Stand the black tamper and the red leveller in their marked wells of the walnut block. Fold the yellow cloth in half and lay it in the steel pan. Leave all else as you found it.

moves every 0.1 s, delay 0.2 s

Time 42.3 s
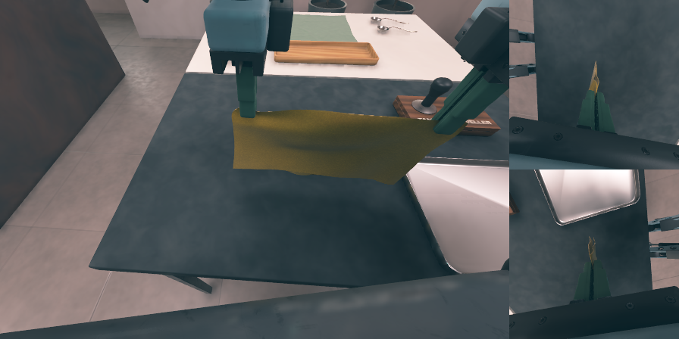C554 R560545303500600500489500401002e628514274 L497543310500600500511500599002e425495283

B489465443
B489465442
B489465442
B490467445
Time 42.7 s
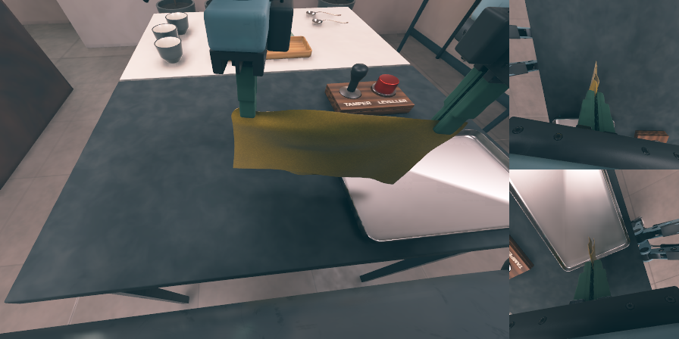C554 R560545303500600500489500401002e627514274 L497543311500600499511500599002e425495283

B491469449
B492472454
B493476460
B494481468
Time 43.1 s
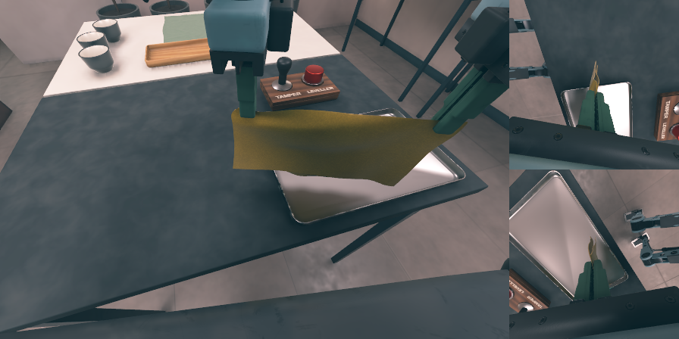C554 R560545303500600500489500401002e627514274 L497543310500600500511500599002e425495283

B496486476
B497491485
hold
hold
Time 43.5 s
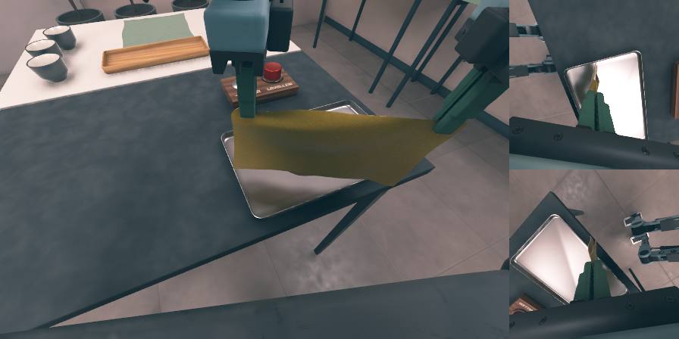C554 R560545303500600500489500401002e627514274 L497543310500600500511500599002e425495283

hold
hold
hold
hold
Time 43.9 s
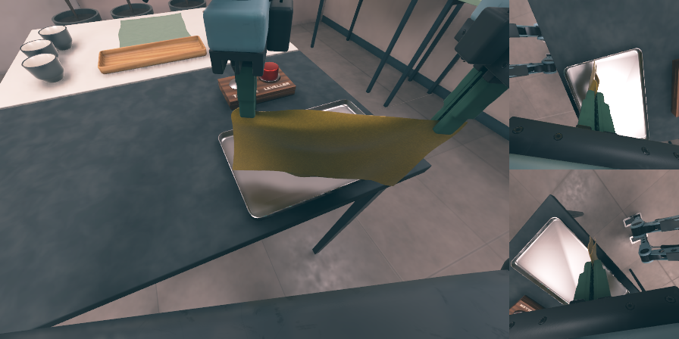C554 R560545303500600500489500401002e628514274 L497543311501600500511500599002e425495283

hold
hold
R500500500 L500500500
hold
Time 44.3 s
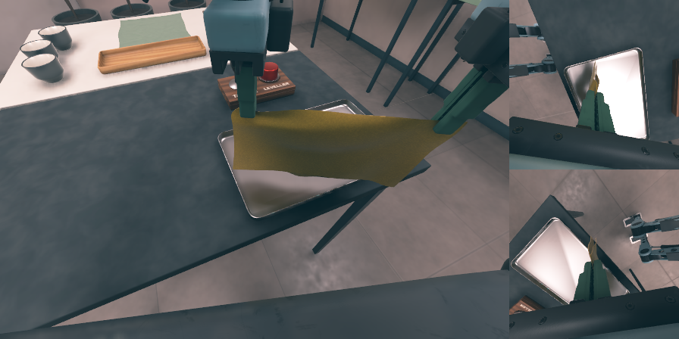C554 R560545303500600500489500401002e627514274 L497543310500600500511500599002e425495283

hold
hold
hold
hold
hold
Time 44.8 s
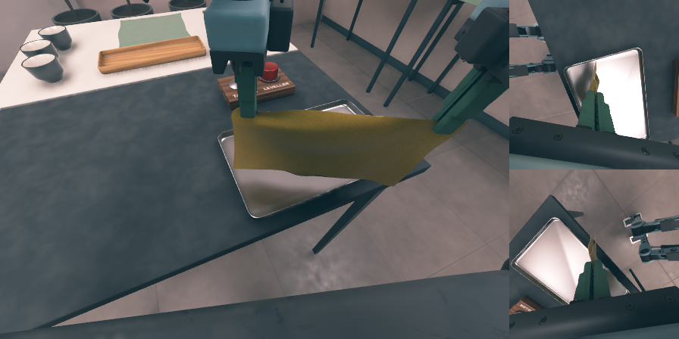C554 R560545303500600500489500401002e627514274 L497543310500600500511500599002e425495283

hold
R501500501
R502500504500497500500 L502500497500497500500
R505499509500493500500 L505499494500493500500
R508498515500489500500 L508498491500489500500
R510498520500486500500 L511498488500485500500e507498500
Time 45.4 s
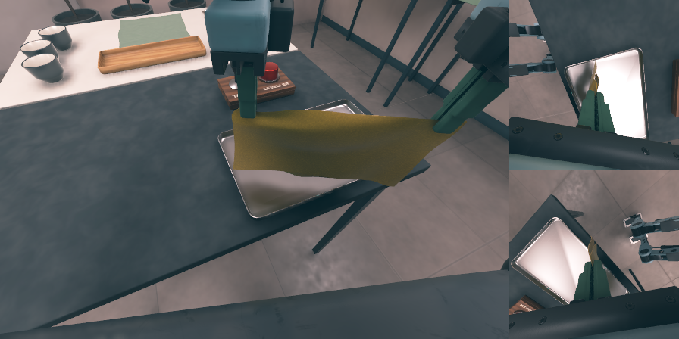C554 R561545305500600500493500400002e627514274 L498543310500600500507500600002e426495283

R510499522500484500500 L513499486500483500500e508501502
R509499523501482500500 L514499486500483500500e510499501
R508500524501482500500 L516499486500483500500
R507503524500483499500 L516502487500483500500e512500501
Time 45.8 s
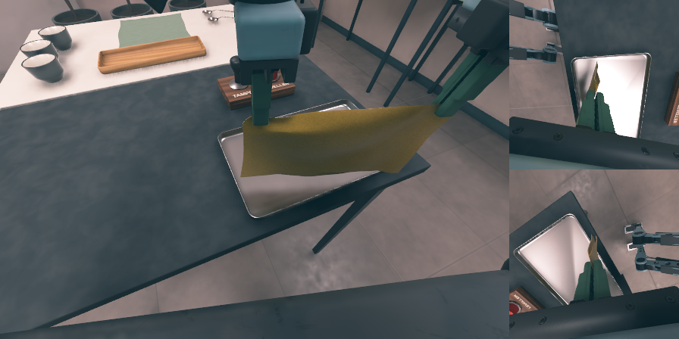C554 R565544313500600499515499401002e627516276 L502543304500600500485500599002e429494283

R503512524500486499500 L511513494499486500500e508511507
R499523525500490500500 L504524503499490500500
R494529525501495500500 L497530513
R491531524e491507512 L493531520
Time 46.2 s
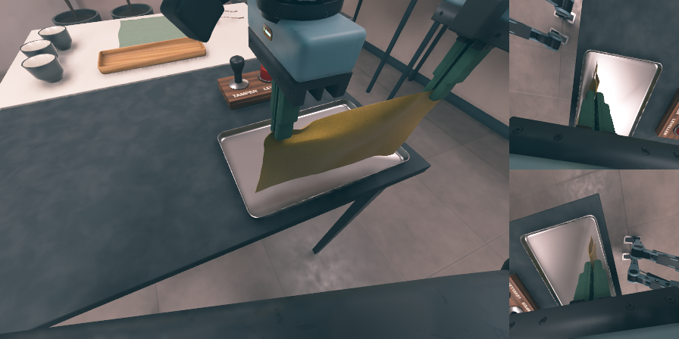C554 R567548324500600499537499407002e624518280 L508546301500600499463501593002e432497285

R489530525e489505513 L489530524
R489529526 L488529526
R489528526 L489529526
R489528526 L489529526
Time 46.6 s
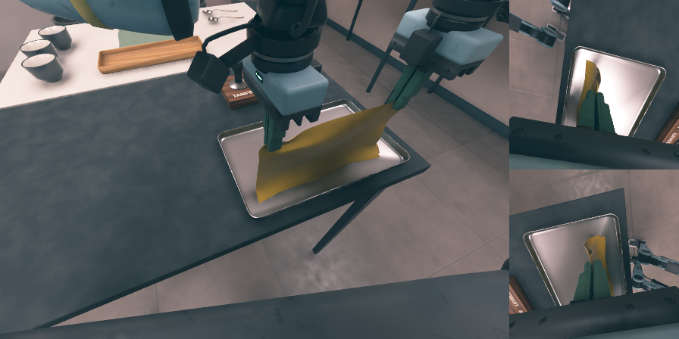C554 R563561335501600500539500408002e619522286 L505560310500600499461501592002e430505288

R489528526 L489529526
R489529526 L489528525
R489528526 L489528525
R489526524 L489527524
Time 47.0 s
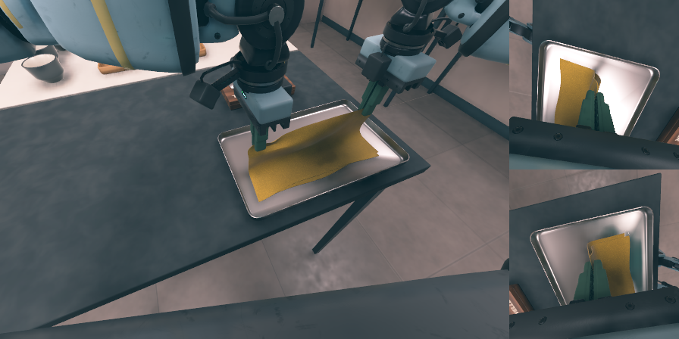C554 R558574346501600500539500408002e612527293 L500572321500600499461501592002e429513291

R491521520 L491523520
R494516514 L494516514
R498508507 L497508507
hold
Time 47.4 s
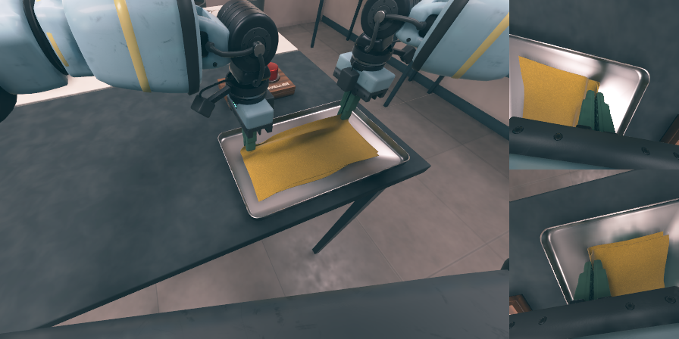C554 R554584356501600500539500408002e604531298 L496583331501600499461501592002e429520293

R500500500
hold
R500501500499500501518 L500500500500500500518
R500500500
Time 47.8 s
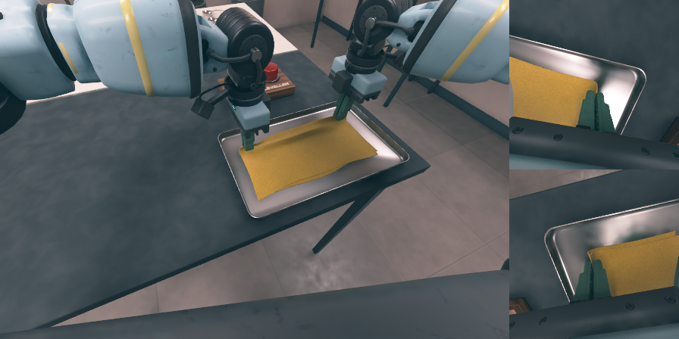C554 R554586357501600500539500408002e604531299 L495584332501600499461501592002e429521293

R500500500500500500500
R500499500
hold
R500500501
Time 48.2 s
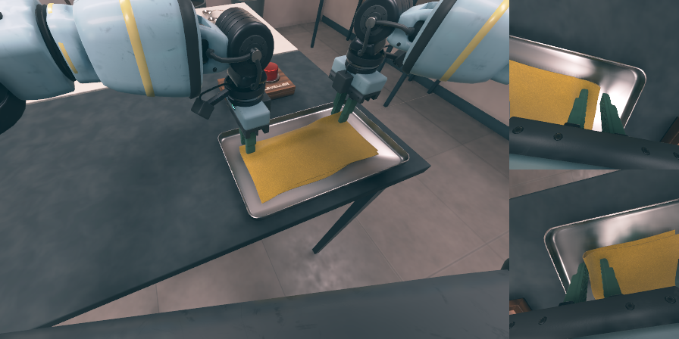C554 R554586357500600500539500408020e604531299 L495584332501600499461501592020e429521293

R500500502 L500500501
R498500504 L498500504
R496500507 L497500508
R495500509 L496500510
R496499509 L496499509
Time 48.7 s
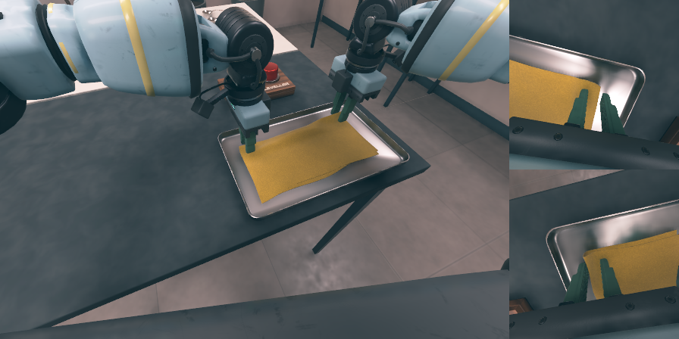C554 R553586358500600500539500408020e602532300 L495584333501600499461501592020e429521293

R498494506 L497494506
R499486503500500500515 L499486503501500500515
R500473501 L500473501
R500463499500500500537e497480499 L499463500500499500529e500490498
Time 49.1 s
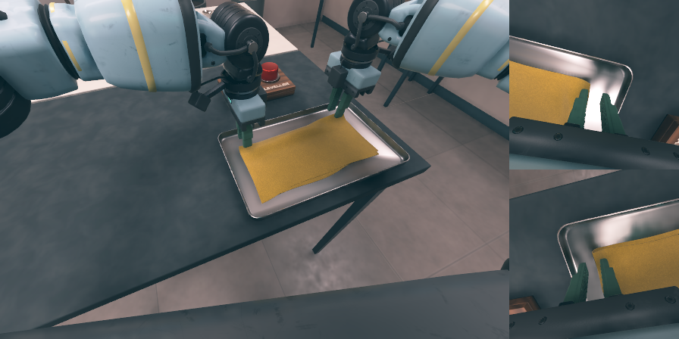C554 R552584361500600500539499408020e599530301 L493582336501600499461501592022e429520293

R500457499 L500457501e504477494
R500457500500500500531 L499457501500500500530
R500464500 L500464500
R500475499 L500475500
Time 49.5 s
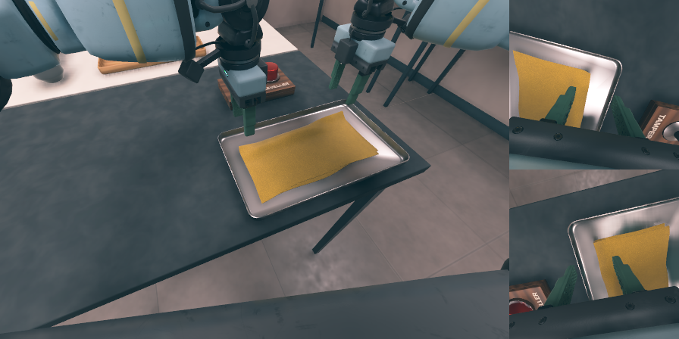C554 R552568362500600500539500408065e597522301 L493566337501600500460500592065e431511291

R499487500 L500487501
hold
hold
hold
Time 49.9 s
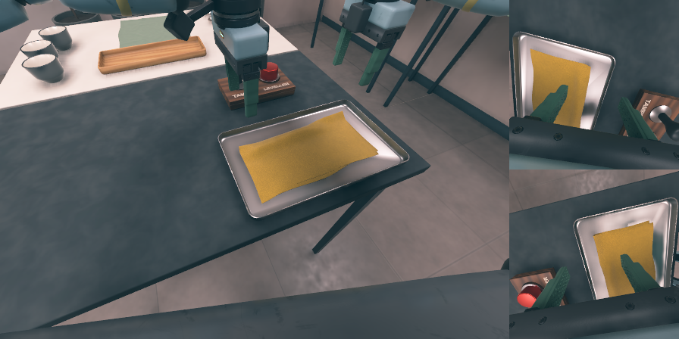C554 R552558361500600500539500408080e596519301 L493557337501600500461500592079e431508290

hold
hold
hold
hold
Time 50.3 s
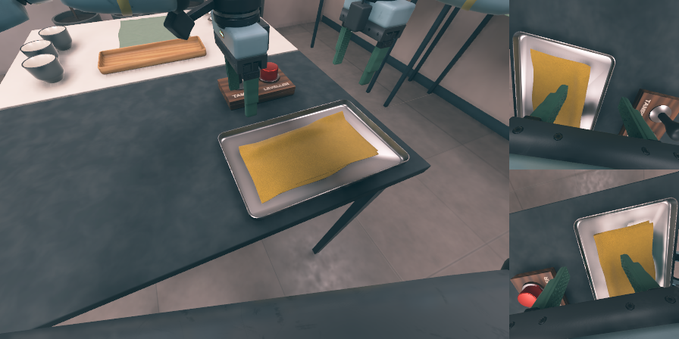C554 R552558361500600500539500408080e596519301 L493557337501600500461500592079e431508290

hold
hold
hold
hold
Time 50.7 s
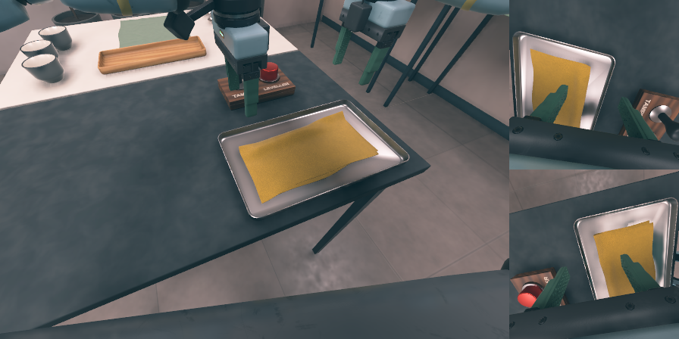C554 R552558361500600500539500408080e596519301 L493557337501600500461500592079e431508290

done
